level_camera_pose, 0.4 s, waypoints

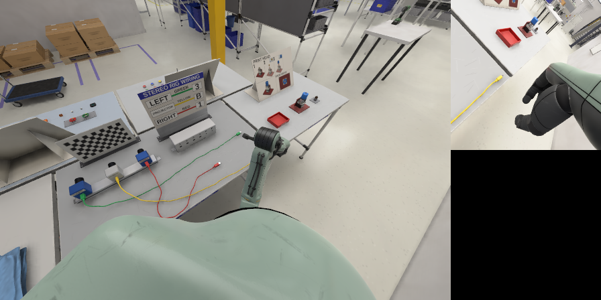R 227 609 406, 8 99 -7, 69 0 72, 15, tips 19 33 149, 21 81 150, 8 52 90, -13 48 80. Base. Head 34 54. Camera 748, 0 81 59, 100 0 0
R557652351508599493569500572015t500500500i500500500m500500500r500500500 B500500500 E500500

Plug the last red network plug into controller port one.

R538655352523597491535500594014
